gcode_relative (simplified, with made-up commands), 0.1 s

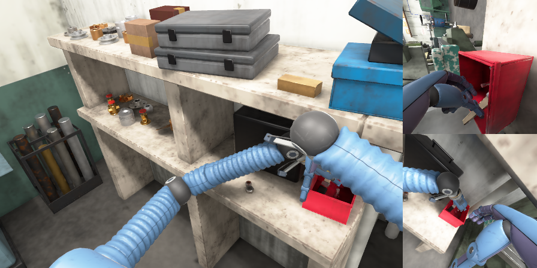R 632 -43 296, 0 0 -100, 100 0 0, 116, tips 15 -27 139, 23 111 142, 6 111 142, -11 111 137. L 898 16 98, 70 5 -72, 4 99 10, 32, tips 15 -18 144, 23 -65 142, 6 -66 142, -9 -32 70. Camera 98 -236 816, 54 63 -55, 71 -70 -10

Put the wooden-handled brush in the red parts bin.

T2 G91 G1 X-11.6 Y-5.8 Z7.6 A0.0 B0.0 C0.0 S34.8
T2 M100 (thumb) 0.1 2.2 0.0
T2 M100 (index) 0.0 -2.1 0.0
T2 M100 (middle) 0.0 -0.9 0.0
